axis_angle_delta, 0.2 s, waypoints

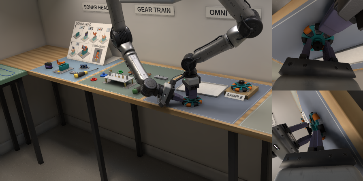R -42 70 851, -51 74 -43, 24 -35 -90, 0. L -73 115 869, 0 0 -100, -62 -79 0, 37. Base. Camera 1293 938 1600, -69 -60 -39, -61 78 -11

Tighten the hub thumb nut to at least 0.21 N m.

right position: 0.0 -0.1 -0.4; rotation: -0.80 -0.57 -0.19 0.7; gripper: 0.0
left position: -0.1 0.0 0.0; rotation: 0.00 0.00 1.00 26.0
base: 0.0 0.0 0.0
